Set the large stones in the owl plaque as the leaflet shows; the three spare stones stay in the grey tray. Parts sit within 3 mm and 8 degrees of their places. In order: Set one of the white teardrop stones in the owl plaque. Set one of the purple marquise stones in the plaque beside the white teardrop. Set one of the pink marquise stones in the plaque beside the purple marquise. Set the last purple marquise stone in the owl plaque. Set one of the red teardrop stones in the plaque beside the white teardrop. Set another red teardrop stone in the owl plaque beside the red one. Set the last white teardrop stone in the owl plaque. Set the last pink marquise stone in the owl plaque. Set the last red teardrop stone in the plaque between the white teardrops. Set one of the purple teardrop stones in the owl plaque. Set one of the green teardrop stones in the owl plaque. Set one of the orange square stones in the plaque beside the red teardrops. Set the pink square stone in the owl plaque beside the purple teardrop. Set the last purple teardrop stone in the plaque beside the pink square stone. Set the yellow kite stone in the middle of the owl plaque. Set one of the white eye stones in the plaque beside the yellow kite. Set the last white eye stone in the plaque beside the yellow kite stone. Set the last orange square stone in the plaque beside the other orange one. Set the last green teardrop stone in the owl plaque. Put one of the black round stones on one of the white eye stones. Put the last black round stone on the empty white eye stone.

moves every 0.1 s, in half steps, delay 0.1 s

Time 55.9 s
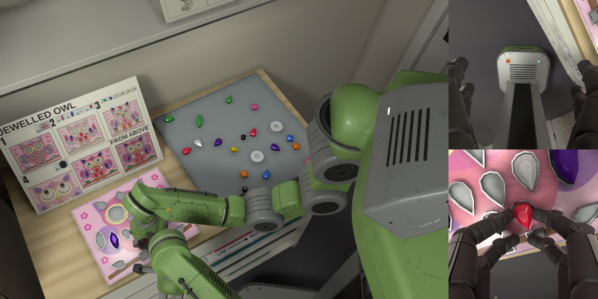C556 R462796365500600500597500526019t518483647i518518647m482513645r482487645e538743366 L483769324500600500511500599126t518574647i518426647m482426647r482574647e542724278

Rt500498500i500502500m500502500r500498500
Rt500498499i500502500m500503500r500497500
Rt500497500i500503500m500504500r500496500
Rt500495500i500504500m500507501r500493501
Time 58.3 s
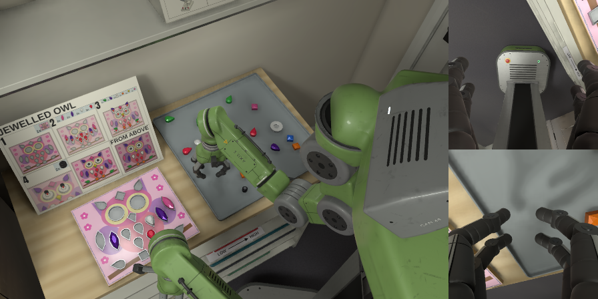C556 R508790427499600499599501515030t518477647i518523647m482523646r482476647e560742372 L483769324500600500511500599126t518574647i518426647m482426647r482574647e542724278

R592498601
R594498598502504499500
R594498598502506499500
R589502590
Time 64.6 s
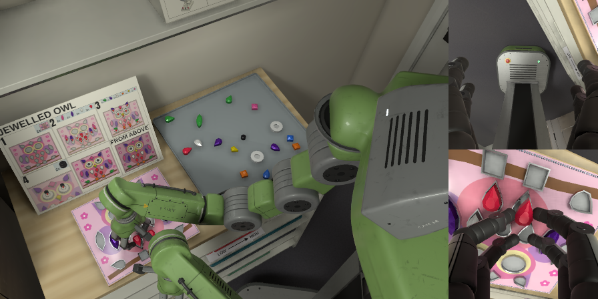C556 R449792366500600500437500422018t518484647i518518647m482513645r482487646e525744366 L483769324500600500511500599126t518574647i518426647m482426647r482574647e542724278

hold
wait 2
R503500501
hold
hold
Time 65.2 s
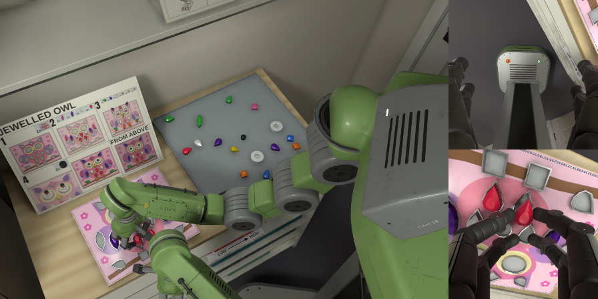C556 R449792367500600500437500422018t518484647i518518647m482513645r482487646e525744366 L483769324500600500511500599126t518574647i518426647m482426647r482574647e542724278

R500498500
hold
R502500499
R504508499
R504516499
R504516501
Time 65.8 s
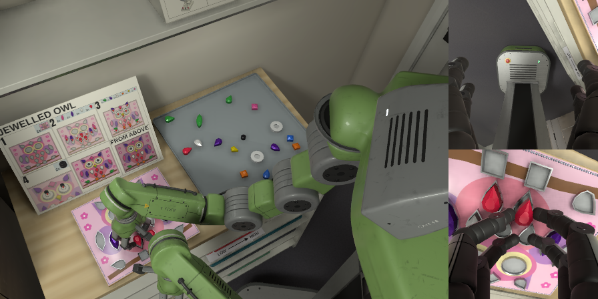C556 R449794367500600500437500422018t518484647i518518647m482513645r482487646e525744367 L483769324500600500511500599126t518574647i518426647m482426647r482574647e542724278

R503512501
R502506499
hold
hold
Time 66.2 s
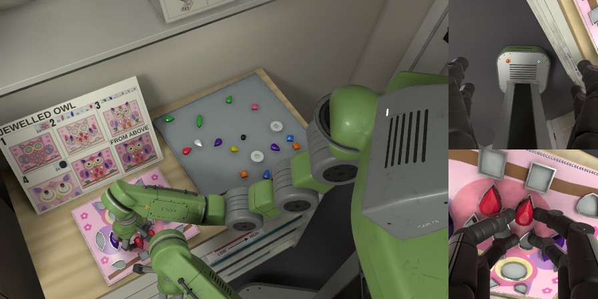C556 R449796367500600500437500422018t518484647i518518647m482513645r482487646e525745367 L483769324500600500511500599126t518574647i518426647m482426647r482574647e542724278

Rt500502500i500497499
Rt500499500i500499500
Ri500501500m500501500r500499500
Rt500499499i500502500m500502500r500498500
Rt500498500i500503500m500503500r500497500
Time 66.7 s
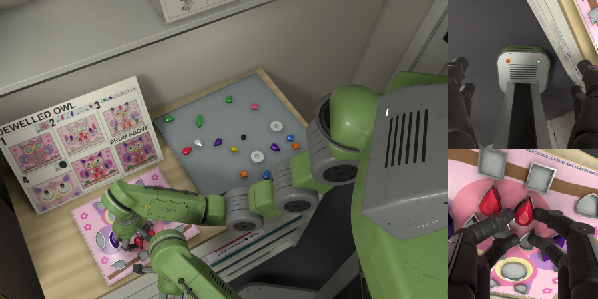C556 R449796367500600500437500422020t518482647i518519647m482513645r482487646e525745367 L483769324500600500511500599126t518574647i518426647m482426647r482574647e542724278

Rt500497500i500503500m500504500r500496500
Rt500496500i500504500m500507501r500494501
Ri500502500m500508501r500493501
Rm500509502r500492502
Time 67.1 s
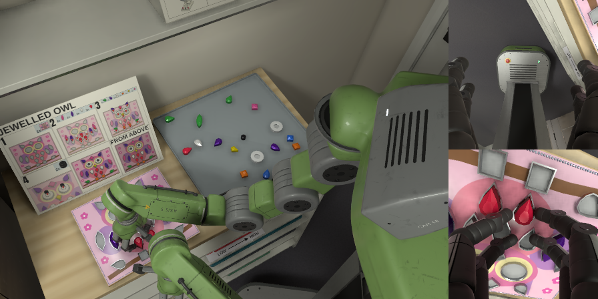C556 R449796367500600500437500422027t518479647i518522647m482516645r482483645e525745367 L483769324500600500511500599126t518574647i518426647m482426647r482574647e542724278

Rt500499500m500509502r500492502
R502494499m500508502r500492502
R503482501m500503501r500491502
R504472507500502500500m500499500
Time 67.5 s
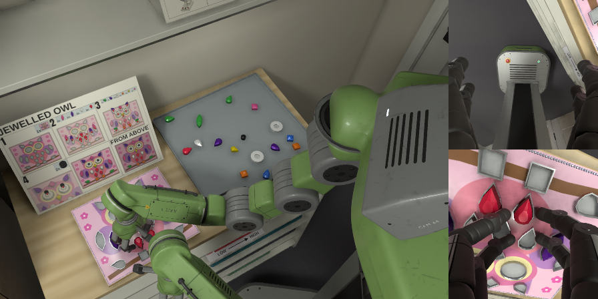C556 R449795367500600500437500422029t518478647i518523647m482525647r482477647e525745367 L483769324500600500511500599126t518574647i518426647m482426647r482574647e542724278

R510468518500504500500m500497500r500501500
R520476538500508500500r500504499
R530488562500514500500
R541498590499518498500
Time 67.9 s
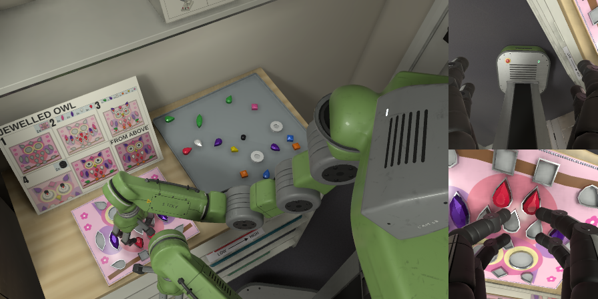C556 R452790372499600500434500425029t518478647i518523647m482523647r482476647e528745369 L483769324500600500511500599126t518574647i518426647m482426647r482574647e542724278

R552498612499522498500
R558498624500524500500
R558500626502524499500
R559500628502524499500
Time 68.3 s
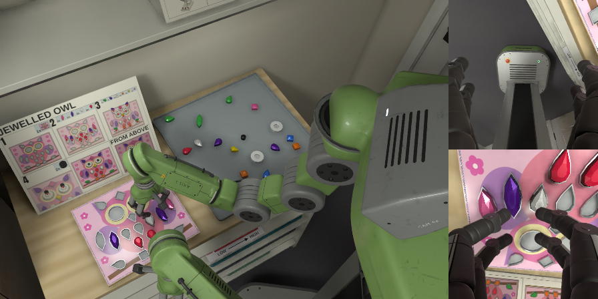C556 R462789396499600499423499436029t518478647i518523647m482523647r482477647e535747377 L483769324500600500511500599126t518574647i518426647m482426647r482574647e542724278

R561500628501526497500
R561498628502526499500
R559498628502526499500
R559498628502524499500
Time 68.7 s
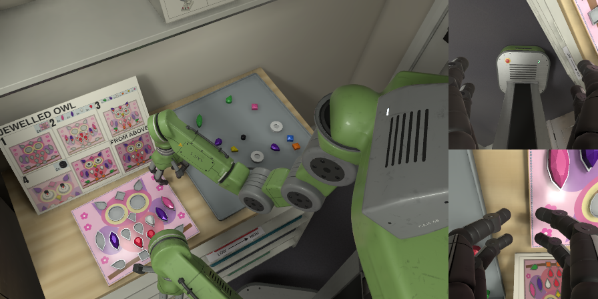C556 R475790423499600499412499452029t518478647i518523647m482523647r482477647e538747385 L483769324500600500511500599126t518574647i518426647m482426647r482574647e542724278

R558498626502524499500
R555502617502524499500
R548506600502520499500
R536510575504514499500
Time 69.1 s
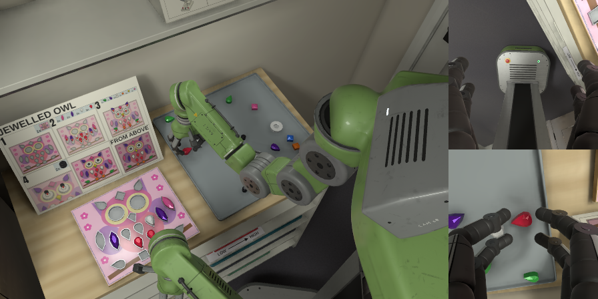C556 R486790449499600499405499468029t518478647i518523647m482523647r482477647e539744396 L483769324500600500511500599126t518574647i518426647m482426647r482574647e542724278

R523512547504510499500
R512512526502506499500
R505508509
hold
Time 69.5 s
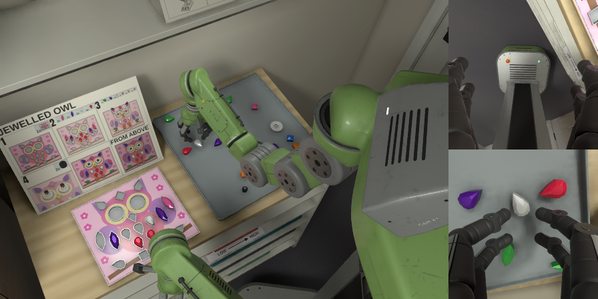C556 R491793459500600499403500474029t518478647i518523647m482523647r482477647e539743400 L483769324500600500511500599126t518574647i518426647m482426647r482574647e542724278

R501500497
hold
hold
hold
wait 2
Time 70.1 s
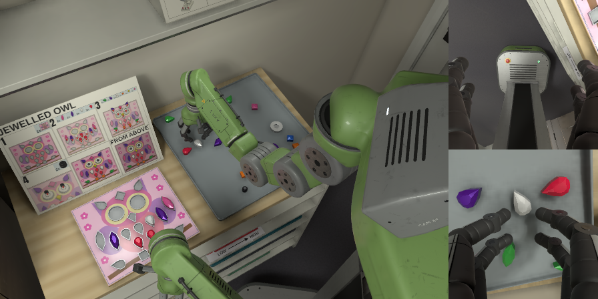C556 R491794459500600500404500474029t518478647i518523647m482523647r482477647e539743399 L483769324500600500511500599126t518574647i518426647m482426647r482574647e542724278

R501498496
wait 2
R503496497
hold
R501500497t500499500i500501500m500501500r500499500
